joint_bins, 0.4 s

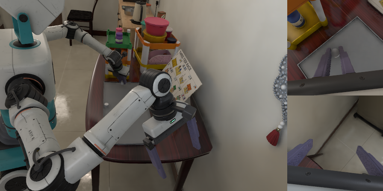R joints 121 85 -91 102 -102 104 -89, 427 -546 1109, 33 -26 -91, -94 -22 -27, 128. L joints 83 41 -102 91 -126 77 100, 587 295 830, 38 32 -87, 65 -76 0, 22. Torso joints 347. Base. Camera 94 -864 1626, 41 71 -58, 90 -42 12

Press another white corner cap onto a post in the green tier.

129 127 129 127 128 130 128 255 164 142 143 145 157 159 107 24 126 128 128 128
